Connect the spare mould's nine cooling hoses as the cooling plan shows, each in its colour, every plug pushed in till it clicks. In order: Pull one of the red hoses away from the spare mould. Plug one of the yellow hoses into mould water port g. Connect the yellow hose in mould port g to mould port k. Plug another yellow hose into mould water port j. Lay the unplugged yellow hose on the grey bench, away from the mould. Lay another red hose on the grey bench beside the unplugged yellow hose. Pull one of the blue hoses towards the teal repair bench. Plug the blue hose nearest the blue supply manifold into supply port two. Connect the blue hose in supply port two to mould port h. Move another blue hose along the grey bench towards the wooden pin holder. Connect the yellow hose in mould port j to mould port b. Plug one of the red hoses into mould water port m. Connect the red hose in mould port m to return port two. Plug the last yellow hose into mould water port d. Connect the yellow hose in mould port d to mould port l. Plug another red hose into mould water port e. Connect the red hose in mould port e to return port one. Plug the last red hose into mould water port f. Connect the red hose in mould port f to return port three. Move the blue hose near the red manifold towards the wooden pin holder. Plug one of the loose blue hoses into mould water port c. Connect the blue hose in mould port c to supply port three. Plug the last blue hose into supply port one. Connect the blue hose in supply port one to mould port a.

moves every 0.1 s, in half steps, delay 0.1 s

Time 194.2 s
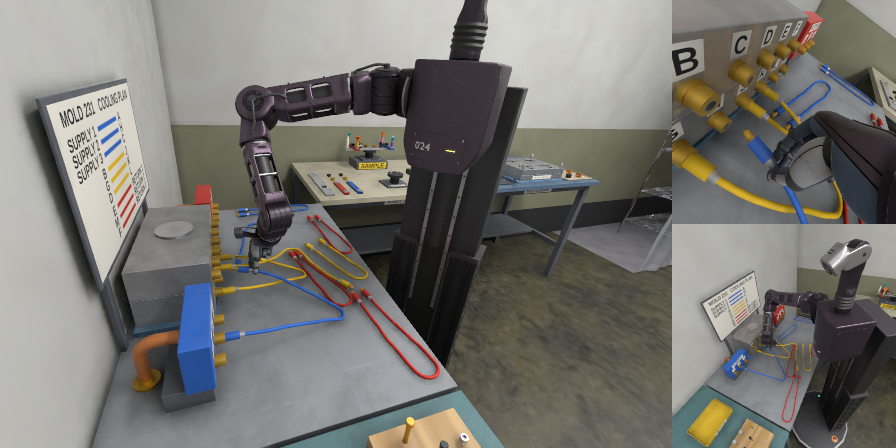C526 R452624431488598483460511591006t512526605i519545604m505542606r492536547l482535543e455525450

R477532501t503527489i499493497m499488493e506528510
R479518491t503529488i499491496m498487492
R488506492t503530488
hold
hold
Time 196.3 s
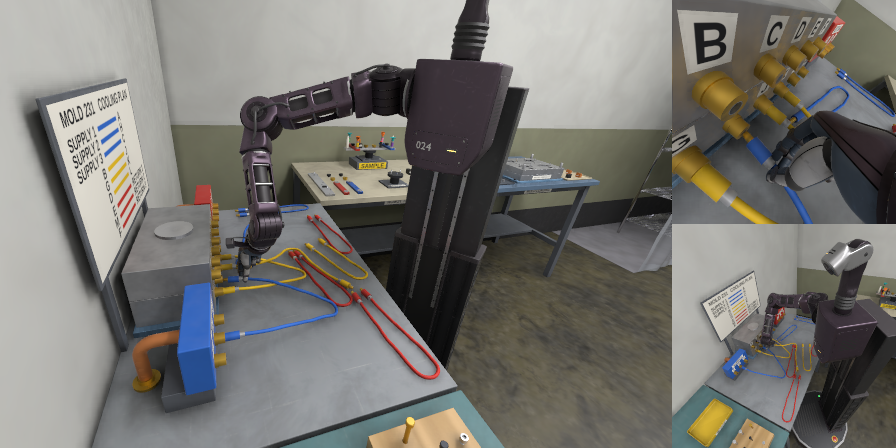C526 R445631430488598482456511589006t513524606i519545604m505541606r492535550l482534545e457532453

R501498497
R506496500r500500501
R508496499
hold
R501496497
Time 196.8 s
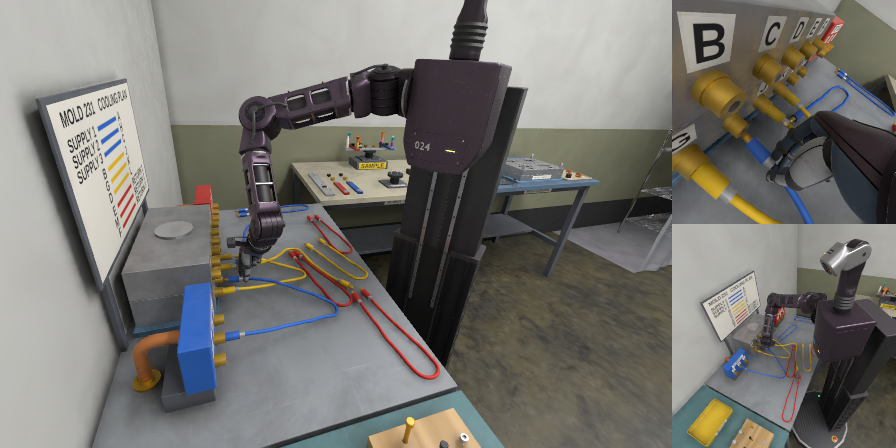C526 R446631430488598482456511589006t513525606i520545605m505541606r492534551l482534546e456531453

R497498497r500500499
R494498496l500500499
R492498497
hold
hold
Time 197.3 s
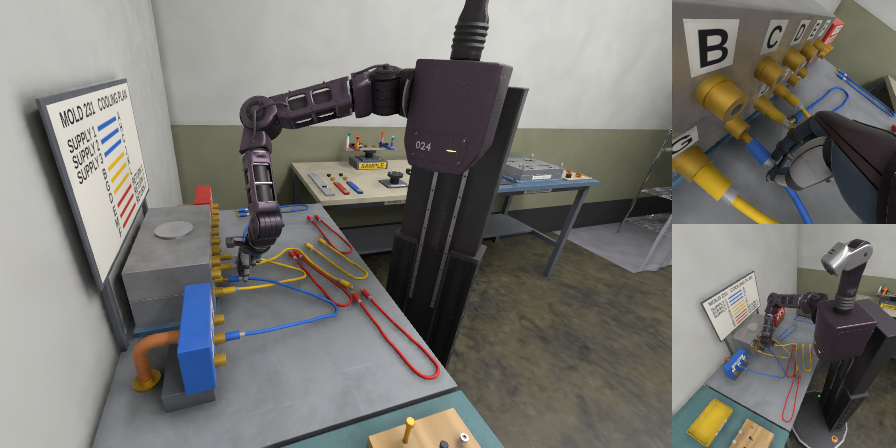C526 R445630430488598482456511589006t513524606i519544604m505541606r492534551l482534546e456531453

Rl501500501
Rr500500501
Rt501516496
R501498497t501517495m499493497
R507498501t501518495i500498499
R505498502t501515496i500499499m500494497
R503496503
